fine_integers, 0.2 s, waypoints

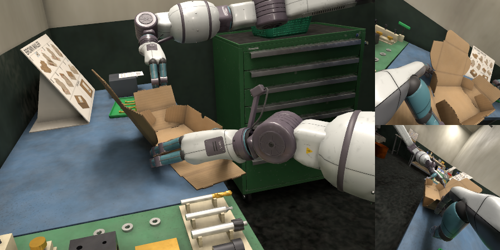R 925 -179 935, -2 23 -97, -8 97 23, 38, tips 21 29 154, 30 88 155, 6 87 154. L 845 152 884, 23 -84 -48, -96 -26 0, 119, tips 20 33 141, 29 -149 141, 6 -149 142. Base. Camera 848 883 1243, 0 -93 -38, -100 3 -9
92538,-17907,93465,1265,-31028,-3629,3811,2134,2890,15364,3007,8772,15473,618,8709,15444,84537,15204,88385,18091,-13805,10650,11900,2001,3264,14058,2933,-14897,14082,565,-14927,14169,0,0,0

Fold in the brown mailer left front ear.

92487,-17882,93496,1269,-31024,-3641,3818,2140,2891,15364,2975,8831,15491,620,8719,15451,84494,15184,88362,18086,-13811,10653,11900,2101,3293,14025,2940,-14908,14077,561,-14956,14144,-2,-2,-1
